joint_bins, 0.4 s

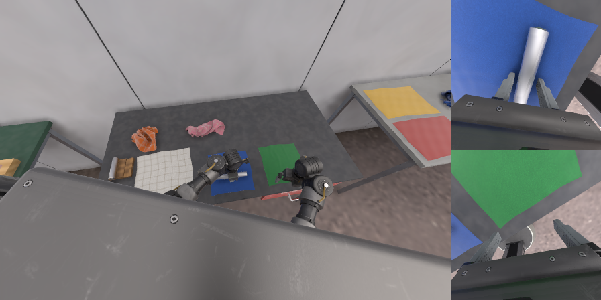R joints 4 -9 19 99 -47 -104 27, 414 -253 874, 0 0 -100, 0 -100 0, 110. L joints 9 -5 -28 79 -25 -90 -17, 410 44 821, 0 0 -100, -94 -35 0, 46. Torso joints 944. Base. Head 12 60. Camera 115 14 1623, 49 10 -87, 21 -98 0

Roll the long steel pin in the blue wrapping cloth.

128 127 128 128 125 128 121 236 127 127 130 131 127 125 127 105 128 128 128 128 128 128
